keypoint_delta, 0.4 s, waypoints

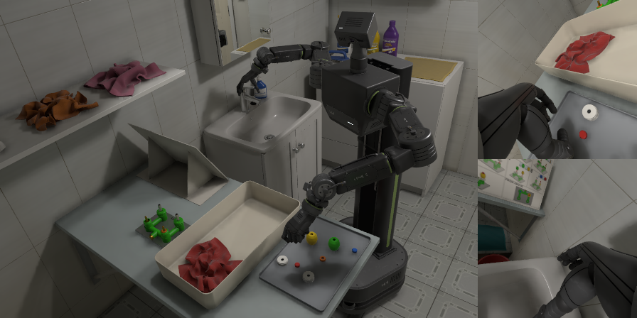R -44 831 1844, 0 100 0, -100 0 -3, 81, tips 13 -10 103, 18 89 104, 3 90 105, -11 90 102, -24 88 86. L 78 920 891, 1 100 1, 89 -1 45, 16, tips 14 -19 91, 14 -59 92, 6 -37 62, -8 -34 55, -18 -32 50. Base. Camera 1038, -6 55 83, 99 11 0

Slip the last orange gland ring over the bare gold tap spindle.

R499500500t500500500 L583592508499500491494499505t500500500m500500500r500500500l500500500 B500500500
